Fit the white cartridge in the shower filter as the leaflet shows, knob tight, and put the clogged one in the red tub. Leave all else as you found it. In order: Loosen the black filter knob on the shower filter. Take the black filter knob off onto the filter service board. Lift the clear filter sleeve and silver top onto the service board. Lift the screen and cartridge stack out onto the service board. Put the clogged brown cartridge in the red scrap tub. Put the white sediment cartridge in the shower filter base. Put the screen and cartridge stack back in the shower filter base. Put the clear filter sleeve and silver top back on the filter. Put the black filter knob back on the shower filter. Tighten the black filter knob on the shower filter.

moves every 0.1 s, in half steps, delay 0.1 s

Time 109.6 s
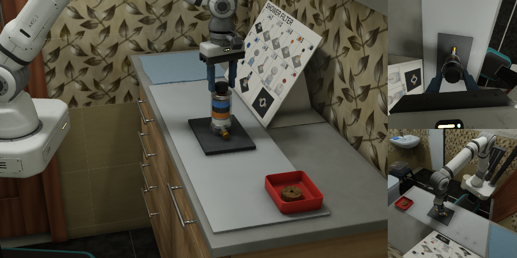C527 R519649589500600500420501439050e429563597

R500500500500386500500
R500500500500386500500
R498498501500386500500
R498500501498386501500
R500500500500386500500
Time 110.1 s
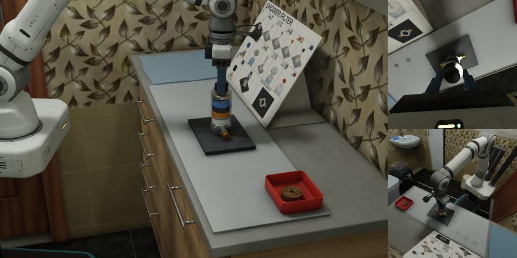C527 R519649590500600500511500401050e429563597

R500500500500384500500
R500500500499384498500
R500500500499386498500
R500498500500386500500
R499498498498386501500
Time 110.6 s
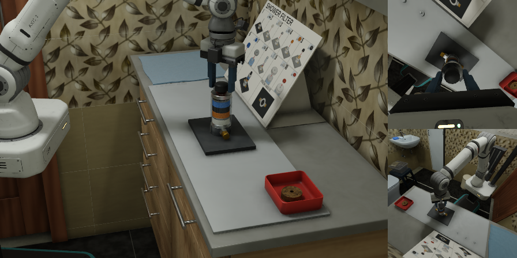C527 R519649590500600500591500458050e429563597

R499500498498384501500
R500500500500384500500
R500500500500386500500
R500500500499386498500
R498500501499386498500
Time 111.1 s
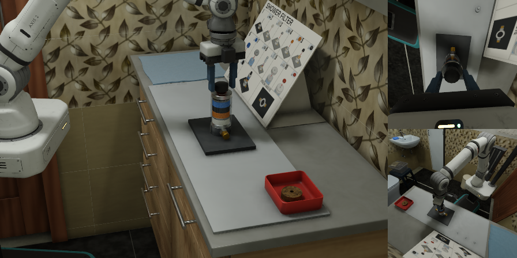C527 R519649589500600500583501556050e429563597

R500498500500392500500
R500500500500430500500
R500500500
R498498501500496500500
R500498500500500500474
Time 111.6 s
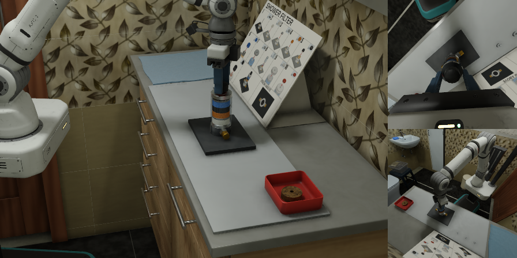C527 R519649589500600500535500594050e429563597

hold
hold
hold
hold
hold
